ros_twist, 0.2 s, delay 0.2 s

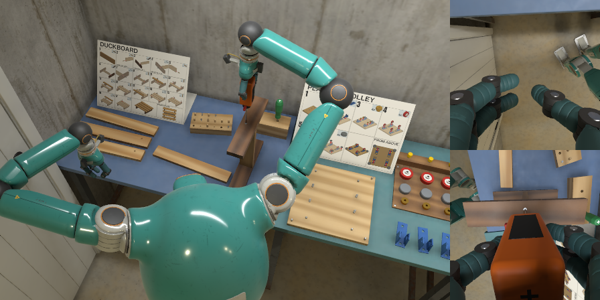R 394 -243 444, 0 1 -100, 84 -55 -1, 35, tips 0 -25 144, 12 27 146, -12 28 146. L 345 299 211, 2 0 -100, -57 -82 -1, 12, tips 0 15 145, 12 -14 147, -12 -14 147. Base. Camera -558 45 1483, 57 -13 -81, -23 -97 -1

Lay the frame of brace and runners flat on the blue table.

right_twist: {linear: {x: -0.197, y: -0.092, z: 0.016}, angular: {x: -0.04, y: 0.03, z: 0.15}}
right_gripper: {position: 0.020}
right_thumb: {thumb_x: 0.000, thumb_y: 0.000, thumb_z: 0.000}
right_index: {index_x: 0.000, index_y: 0.000, index_z: 0.000}
right_middle: {middle_x: 0.000, middle_y: 0.000, middle_z: 0.000}
left_twist: {linear: {x: 0.000, y: 0.000, z: 0.000}, angular: {x: 0.00, y: 0.00, z: 0.00}}
left_gripper: {position: 0.013}
left_thumb: {thumb_x: 0.000, thumb_y: 0.000, thumb_z: 0.000}
left_index: {index_x: 0.000, index_y: 0.000, index_z: 0.000}
left_middle: {middle_x: 0.000, middle_y: 0.000, middle_z: 0.000}
cmd_vel: {linear: {x: 0.000, y: 0.000}, angular: {z: 0.00}}
